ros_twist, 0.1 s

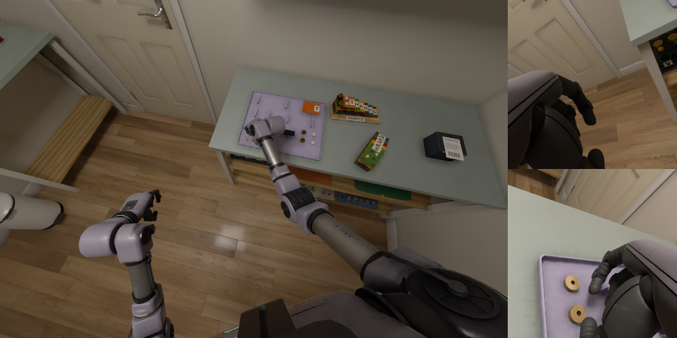R 661 -155 30, 0 0 -100, 92 39 0, 15, tips 15 26 109, 23 67 110, 5 44 75, -11 40 66, -27 38 60. L 410 299 146, 0 0 -100, -99 15 0, 15, tips 15 -25 109, 23 -67 109, 5 -43 74, -11 -40 66, -27 -38 59. Base. Head -17 69. Camera 213 -16 784, 35 -11 -93, -29 -96 0

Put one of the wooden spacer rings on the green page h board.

right_twist: {linear: {x: -0.005, y: 0.000, z: -0.063}, angular: {x: 0.00, y: 0.00, z: 0.00}}
right_gripper: {position: 0.015}
right_thumb: {thumb_x: 0.000, thumb_y: 0.000, thumb_z: 0.000}
right_index: {index_x: 0.000, index_y: 0.000, index_z: 0.000}
right_middle: {middle_x: 0.000, middle_y: 0.000, middle_z: 0.000}
right_ring: {ring_x: 0.000, ring_y: 0.000, ring_z: 0.000}
right_little: {little_x: 0.000, little_y: 0.000, little_z: 0.000}
left_twist: {linear: {x: 0.000, y: 0.000, z: 0.000}, angular: {x: 0.00, y: 0.00, z: 0.00}}
left_gripper: {position: 0.015}
left_thumb: {thumb_x: 0.000, thumb_y: 0.000, thumb_z: 0.000}
left_index: {index_x: 0.000, index_y: 0.000, index_z: 0.000}
left_middle: {middle_x: 0.000, middle_y: 0.000, middle_z: 0.000}
left_ring: {ring_x: 0.000, ring_y: 0.000, ring_z: 0.000}
left_little: {little_x: 0.000, little_y: 0.000, little_z: 0.000}
cmd_vel: {linear: {x: 0.000, y: 0.000}, angular: {z: 0.00}}
head: {pan: 0.00, tilt: 0.00}
